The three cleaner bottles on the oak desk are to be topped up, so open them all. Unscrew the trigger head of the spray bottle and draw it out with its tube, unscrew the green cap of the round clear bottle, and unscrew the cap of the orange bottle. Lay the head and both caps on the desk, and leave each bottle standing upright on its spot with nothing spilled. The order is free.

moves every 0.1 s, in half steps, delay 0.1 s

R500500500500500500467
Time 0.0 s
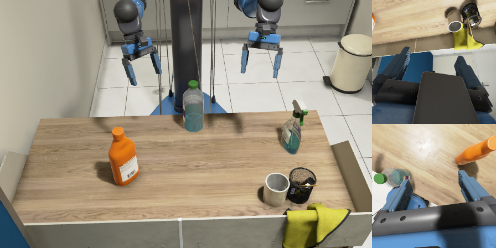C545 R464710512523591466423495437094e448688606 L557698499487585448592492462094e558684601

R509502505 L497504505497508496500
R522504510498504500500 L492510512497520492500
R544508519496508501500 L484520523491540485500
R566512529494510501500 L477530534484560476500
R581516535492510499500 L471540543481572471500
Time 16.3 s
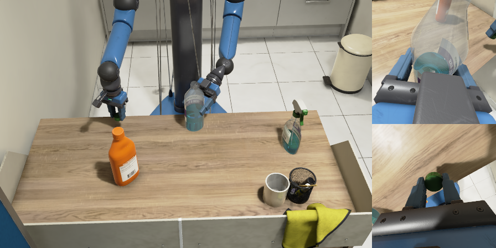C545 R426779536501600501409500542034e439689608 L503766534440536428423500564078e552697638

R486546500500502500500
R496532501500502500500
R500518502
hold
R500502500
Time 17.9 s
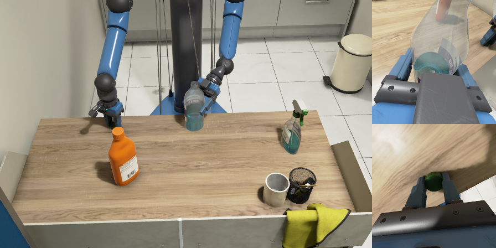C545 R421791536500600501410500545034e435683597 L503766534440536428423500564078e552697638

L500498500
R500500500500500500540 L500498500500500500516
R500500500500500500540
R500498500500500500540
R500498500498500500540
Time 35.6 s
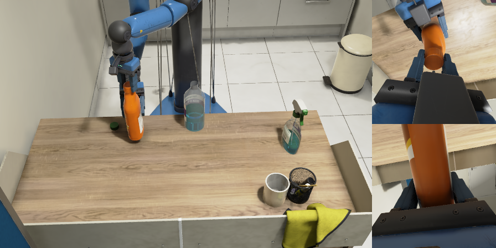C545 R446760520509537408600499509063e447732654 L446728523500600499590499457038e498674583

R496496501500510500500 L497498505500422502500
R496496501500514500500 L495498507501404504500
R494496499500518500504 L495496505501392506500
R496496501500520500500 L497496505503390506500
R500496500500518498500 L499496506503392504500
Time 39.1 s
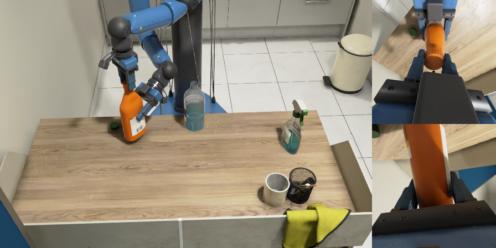C545 R444760520439537430575499434061e450732636 L445725523500600500562500422038e498674583

L501490504
L502484502
R500496502 L516480497
L534480488
R502494500 L559498480500496500500
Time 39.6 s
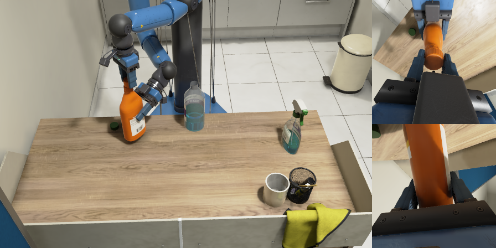C545 R444760520439537430575499434061e450732636 L448722522500600500562500422038e498674583

R501494494 L579514473500494500500
R500494476500496502500 L590526469500494500500
R498494454500494502500 L594534470500494500500
R496494430498492500500 L593544474500492500500
R497494409500490500500 L592550478500490500500
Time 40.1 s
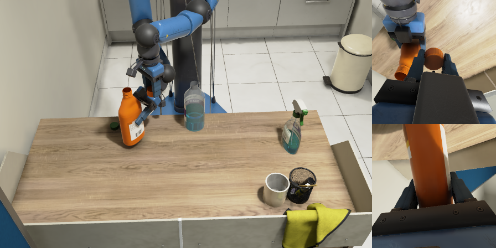C545 R443760512441537428577500437061e451731631 L470728514500600500566500425038e510685580

R497492399500488500500 L588556481500488498500
R496492395500486500500 L587562485500488498500
R494492395500486500500 L583566490500486500500
R495492399500488500500 L578568495498486500500
R497496413500490500500 L575574498498484500500
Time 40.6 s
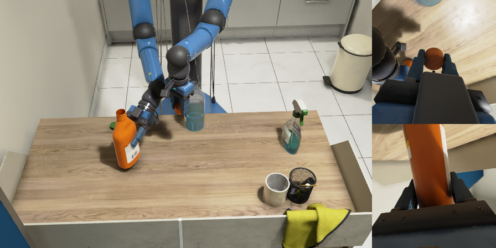C545 R441760483450538422584500446061e454724609 L494745509500600500575500434038e524697581

R501500433500492500500 L571578500500484500500
R501506459500494500500 L568580505500484500500
R501512482 L566582507500484500500
R502514498 L562582510500484498500
R503510504 L559580510498484498500
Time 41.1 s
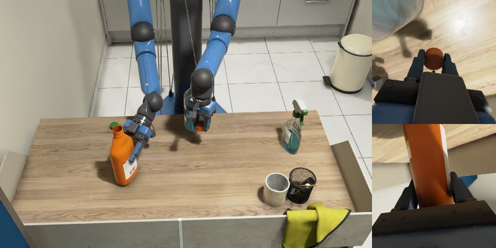C545 R440764470454539420587500451061e455714592 L513768508500600501584501446038e535705585

R503504504 L548578508498486500500
L534570506498490500500
L519556505
L507542503500498500500
L500524502
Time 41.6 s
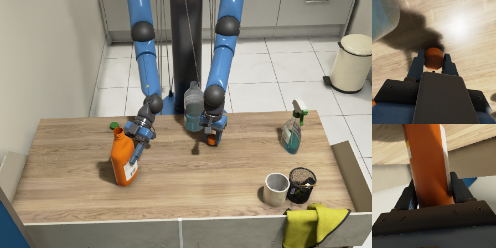C545 R440766470454539420587500451061e455713591 L523788510500600500589500454038e540707586

L500510500
L500502502
hold
hold
R500498500500500500533 L500498502500500500540
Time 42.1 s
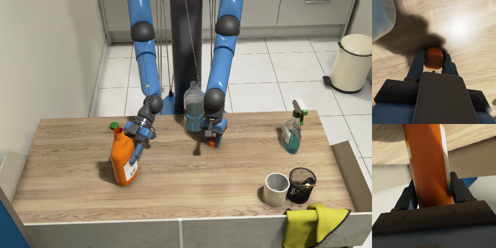C545 R440766470454539420587500451061e455713591 L523791510500600500589500455038e539705584

L500498502500500500540
L500498502500500500540
L500498500500500500540
L500500500500500500540
L500500500500500500540
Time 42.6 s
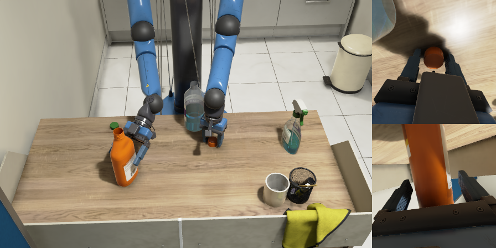C545 R440765470454539420587500451094e455713590 L523791510500600500589500455059e539705583

L500498500500500500527
hold
hold
hold
R501500504
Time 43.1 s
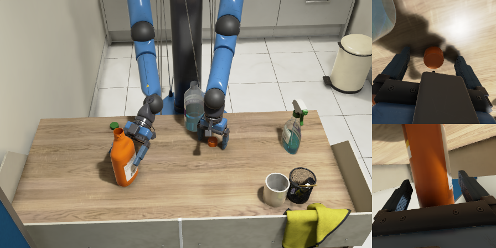C545 R440766470454539420587500451094e455713590 L523790510500600500589500455094e539705583

R506496513 L500490500
R514492524 L500476500498502500500
R523488541 L507460505498508500500
R530484558 L518450509498520500500
R534476567497502496500 L539454514494542501500
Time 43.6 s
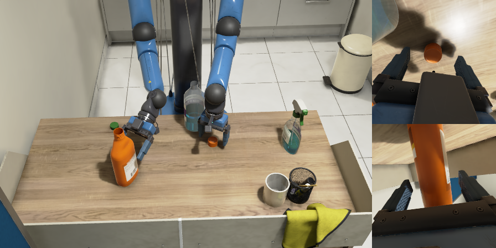C545 R444764477455540420587500451094e455718597 L524784510500600499587500450094e540708587

R536468567496504490500 L558462517488562502500
R537454561494510477500 L570470521484576501500
R539438552489518461500 L577474523479584497500
R551432540486524443500 L579476523477584494500
R567436527487528433500 L577478522474580492500
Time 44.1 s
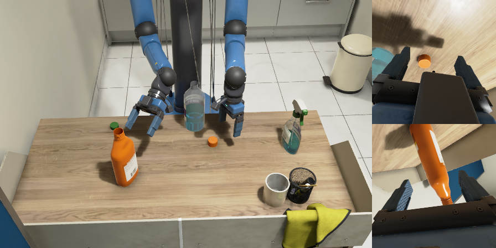C545 R455752493457545422579477443094e456727615 L541775515495599486538489408094e549720602

R584444516490530429500 L572478518472578489500
R595452510492530426500 L570478519471576485500
R603458507494530430500 L572478516468572479500
R605464507499528435500 L570478517465566475500
R607468508504526439500 L566476517467562471500
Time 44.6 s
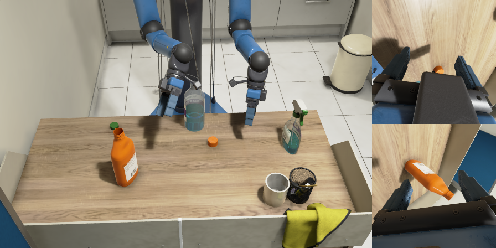C545 R480738497472563427529434431094e462724610 L561768520490592463467462414094e557728619

R607470510506524440500 L565476515466560467500
R606472515509522444500 L563478516465556463500
R606472516511520447500 L563478516465552459500
R607472520514518451500 L563476516466548455500
R606470525516518453500 L561476514465542451500
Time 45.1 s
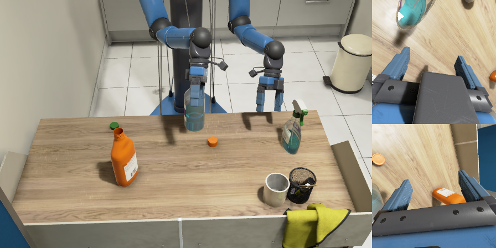C545 R510730501495577437477437426094e473716602 L579762524493578438417461460094e558731633

R604470529519518454500 L559478514467538449500
R603466533519516458500 L557478515471532450500
R602466538522514462500 L546482510477524457500
R598464540524514463500 L532486509482516468500
R586466542523512468500 L517492505491508481500
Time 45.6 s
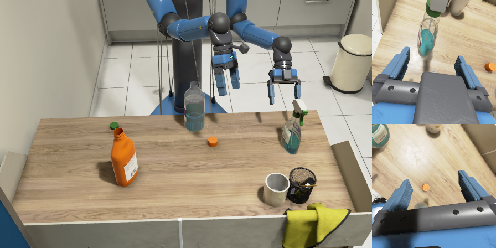C545 R539722510518585451444468423094e483708596 L594756528501560420400495495094e556732644

R571468539522508472500 L506498501497502492500
R549478528515506481500
R527486516509504490500
R511494506 L500498500
hold
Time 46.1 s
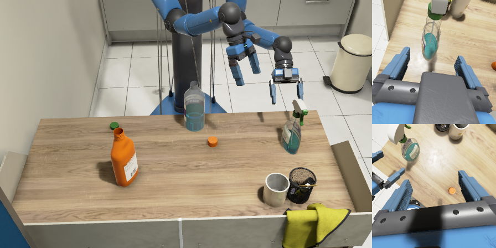C545 R553716517531587461435490425094e490702594 L596756528503558418400500497094e555732645

hold
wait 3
R498502500 L498502498
hold
hold
hold
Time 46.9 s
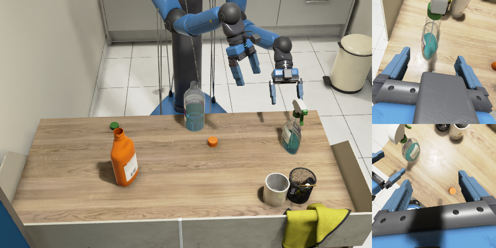C545 R553716517531587462435490424094e489702594 L595756528503558418400500497094e555732645

R500498500500500498460 L503508493498502500500
R500498500500500498460 L504522487496502499500
R500500500500500500460 L508540476492502499500
L508554466490502500500
R500500500500500500460 L511562460490502500500
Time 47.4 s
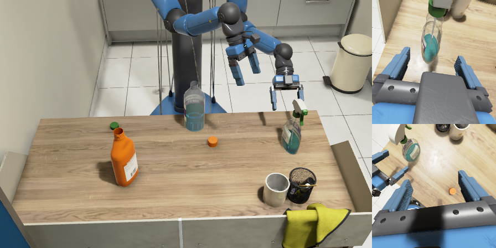C545 R553716517532587461435490424086e489702594 L597762524501554416400500498094e556732643

R500500500500500500472 L511562458490502500500
L509554458490502500500
L505542459
L503528459498500498500
L501516459498500500500
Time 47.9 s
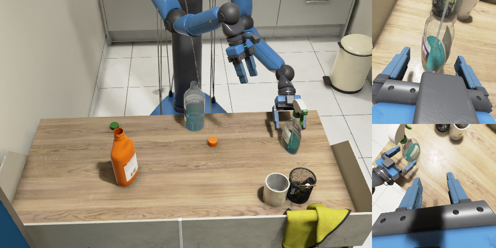C545 R553716517532587461435490424050e489703594 L599777512500547412400500500094e562731633

L500508465
L501506471500500500500
L499504482
L499502492
hold
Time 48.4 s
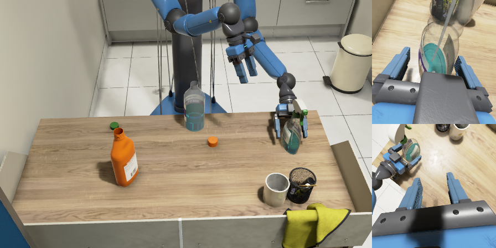C545 R553716517532587461435490424050e489702594 L599779504500547412400500500094e565729625

hold
hold
L500498500500500500493
hold
hold
L500500500500500500493
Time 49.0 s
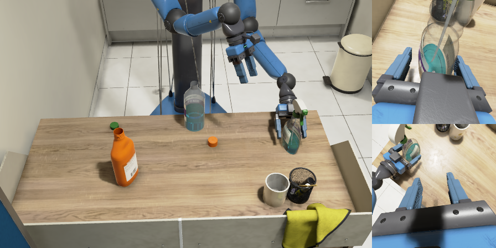C545 R553716517532587461435490424050e489702594 L599779504500547412400500500087e565729624

hold
L500500502500500500493
hold
L500498500500500500493
hold
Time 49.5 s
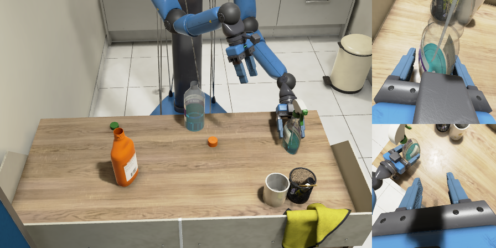C545 R553716517532587461435490424050e489702594 L599779504500547412400500500066e565729624

L498498500500500500493
hold
L500500500500500500493
hold
L500500500500500500493
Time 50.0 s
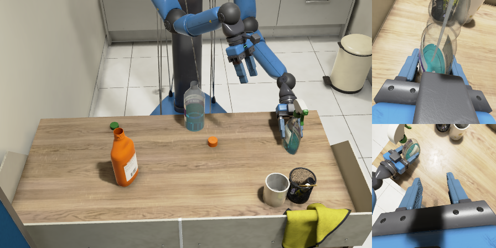C545 R553716517532587461435490424050e489702594 L599779504500547412400500500057e565729624

hold
hold
R503502506505498505500 L500494500
R506504511512498510500 L498486502500498500493
R514506522519496515500 L491476508500492500504
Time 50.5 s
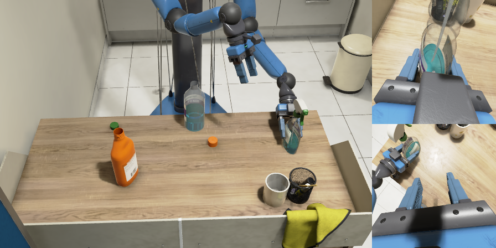C545 R554716518530588464436491424050e490702593 L599779504500547412400500500055e565729625

R519508531524494520500 L480472514500486500500
R520508533524494522500 L471478521500480500500
R519506529522494521500 L466488524500474500500
R519506527519494517500 L464494526498472500500
R516506524517496515500 L466494526498474500500
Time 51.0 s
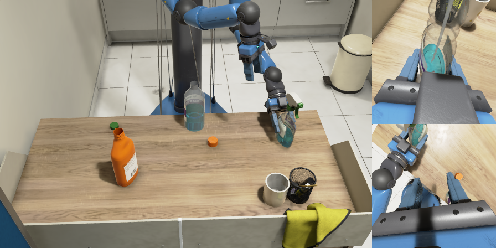C545 R559719525514598485441496419050e499690589 L592774509516548414402501482055e559731633

R514504522515496514500 L466496524500476500500
R514502520512496512500 L466498524500474500500
R511502518510496510500 L464500528498472500500
R509502515508498509500 L459498533498468500500
R506502511507498505500 L452498539500462500500
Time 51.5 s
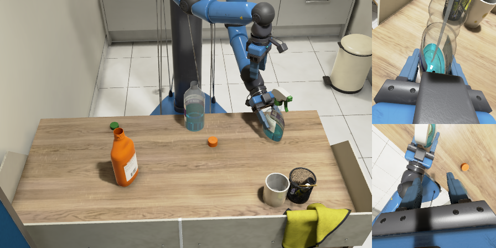C545 R563720530502600498445499417050e505678587 L582774516538548421409500458055e555732641

R503500508505498503500 L445496544500458500500
L441496547498456500500
L448498541498460500500
R500500500 L461498531500468500500
L477500520502480500500
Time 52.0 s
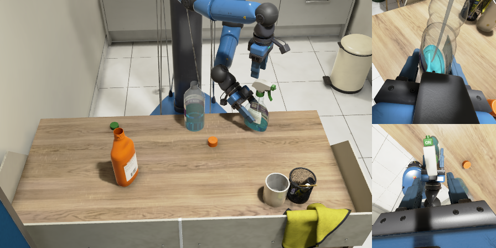C545 R564720532500600501446500416050e507674586 L568774528564547439431500427055e552732640

L490500510
L499500504500498500500
hold
L500500500
hold
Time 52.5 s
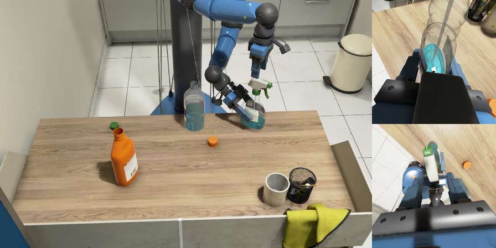C545 R564720532500600500445500416050e507674586 L566774530568547444436500423055e551732638

hold
R500506500 L498498500
R500516500 L498498498
R498528502 L498498498500502500500
R500540502498500498500 L498498498
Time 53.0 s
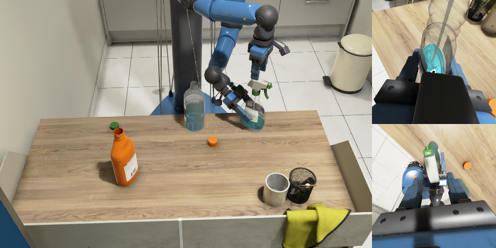C545 R564723531500600501445500416050e507674586 L565774530568547444436500423055e551732637

R500546500 L498498498498502498500
R500540500
R498530500
R500522502
R500512500
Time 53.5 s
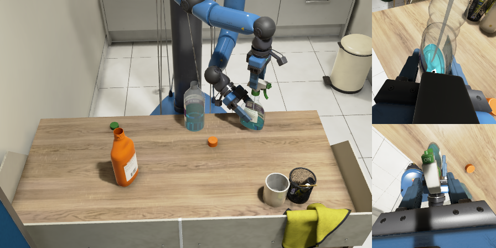C545 R564733531500600500446500416050e506677587 L565774529567546442435500424055e551732638

hold
hold
hold
hold
R500498502500500500493
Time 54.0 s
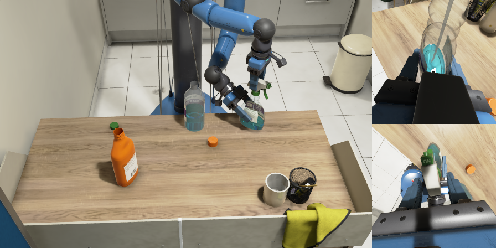C545 R564734531500600500446500416050e506678587 L565774529567546442435500424055e551732638

hold
hold
hold
hold
R500500500500500500493
hold
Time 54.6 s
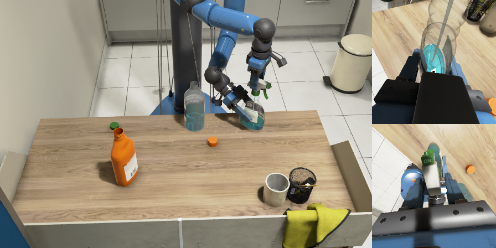C545 R564734532500600500446500416043e506678587 L565774529567546442435500424055e551732638

R500498500500500500493
hold
R498500502500500500493
R498500502
R498500500500500500493 L498498500500500502500
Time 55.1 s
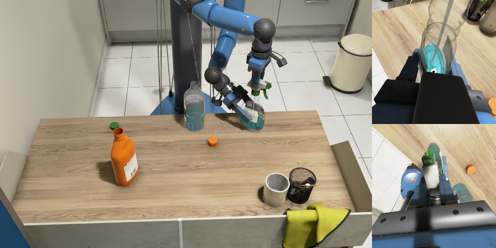C545 R564734531500600500446500416023e506677587 L565774529567546442435500424055e551732638

hold
R500500500500500500493
R500500502500500500504
hold
hold
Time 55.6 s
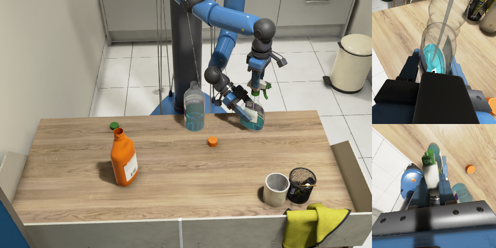C545 R564734531500600500445500416022e506677587 L565774529567546442435500424055e551732638

hold
hold
hold
hold
R498500500500494500500
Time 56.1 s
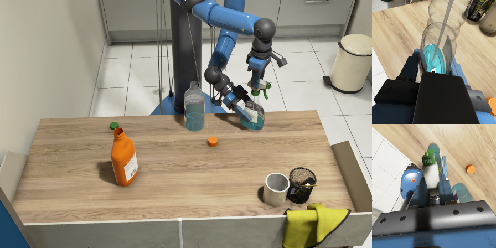C545 R564734532500600500445500416022e506677587 L565774529567546442435500424055e551732638

R498500500500486500500
R498500500500466500500
R500500500500446500500 L500498500500504502500
R500500500500424500500 L500498500500508502500
R500498502500406500500 L500498500500512502500
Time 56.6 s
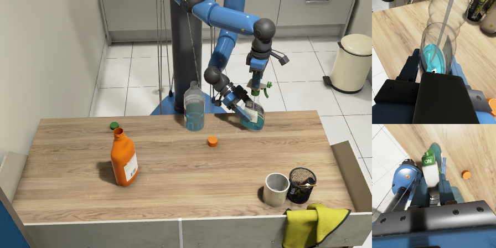C545 R564734531500600500466500406022e506677587 L565774529568546443435500424055e550732637

R500500502498398500500 L498498500498514502500
R500500502500396500500 L498500502500514502500
R500498500500394498500 L498498500500514502500
R500498500500394498500 L498498500500516502500
R500498500500394498500 L498500500500516502500
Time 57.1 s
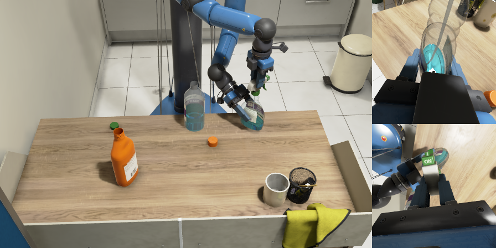C545 R564734532499600500557501418022e506676587 L565774529560546435426501432055e552732643

R502500500500394498500 L498500500500516502500
R502498500500394498500 L498498500499516504500
R502498500500394498500 L496498501499516504500
R500498500500394498500 L496498501499514504500
R502498500500394498500 L498498500499514504500
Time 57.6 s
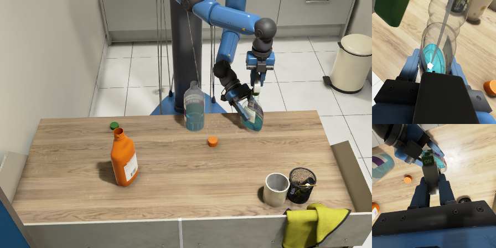C545 R563734532498600500600502505022e507676587 L564774529549546426417501445055e554732649

R502500500502394498500 L498500500499516504500
R502498500502394498500 L498498500499516504500
R500498500502394498500 L498498500499514504500
R500498500502394498500 L496498501499514504500
R500498500502394498500 L496500501499516504500
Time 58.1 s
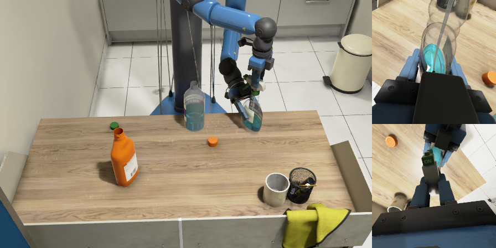C545 R563734531498600499549502587022e507676587 L564774529538547420410501457055e555732653

R502498502501394496500 L498500500499516504500
R502500502501394496500 L498500502499516504500
R502498502502394498500 L496498501499514504500
R502498500502394498500 L496498501499514506500
R502498500502394498500 L498498500499516504500
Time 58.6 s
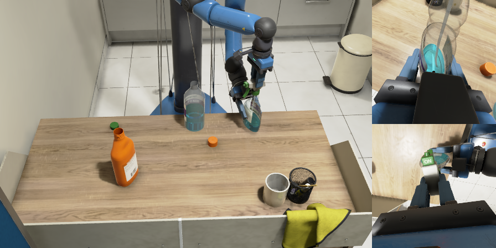C545 R563734531498600499452500588022e507677587 L564774529526547415404501471055e555732657

R500498500501394496500 L498500500499516504500
R500498500502396498500 L498500500499514504500
R500496502502396498500 L498500502499510504500
R500494502502396498500 L498498502499508504500
R500490500502402498500
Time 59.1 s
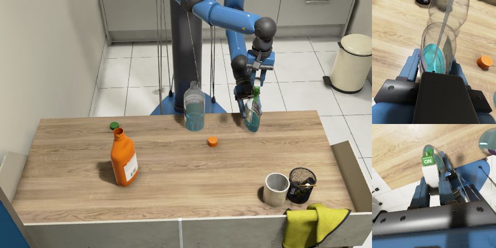C545 R564733532499600499400499506022e506677587 L563774529514546413401501484055e554732659

R500486500500416498500
R500488500500442498500
R498496500500468500500
R500496500500486500500
L500498500500500498500
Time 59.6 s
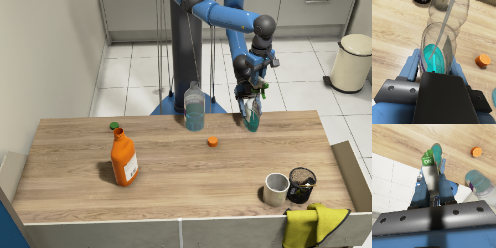C545 R564731531501600500417500444022e506678587 L563774529512547412401499486055e553732659

hold
L498498500
hold
hold
R500490500 L502498500
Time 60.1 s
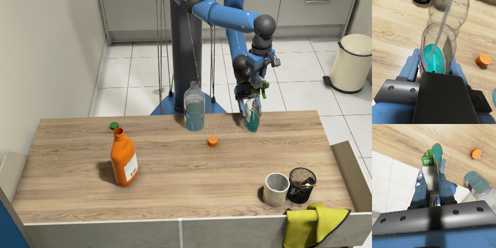C545 R564731531501600499418500442022e506677587 L563774529512546412401499486055e554732659

R502478500 L504498497
R504462497 L505498495
R503450495 L507498495
R505442495498500498500 L509498492
R505440495 L510498490
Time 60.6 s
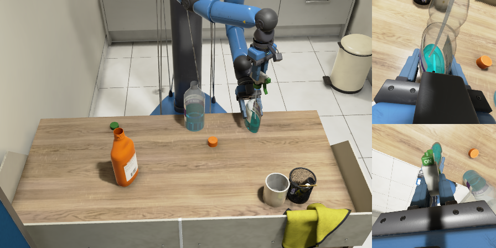C545 R564723531501600499418500442022e507674586 L564774528512546412401499486055e553732658

R505438495 L510498488
R507436495500500498500 L512498488
R507438495 L512498488
R505438495498500498500 L512498488
R505438495 L512498488
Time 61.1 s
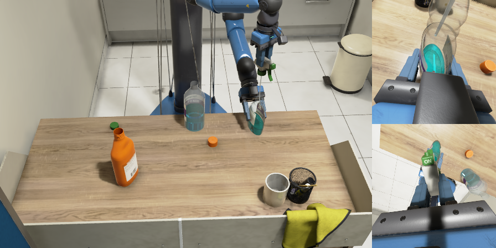C545 R566707529502600498418501442022e509666584 L567774524512546412401499486055e553732654

R505438495 L512498488
R505438495 L512498490
R505440495498500498500 L510498490
R505448495 L509498490
R504458497 L509498492
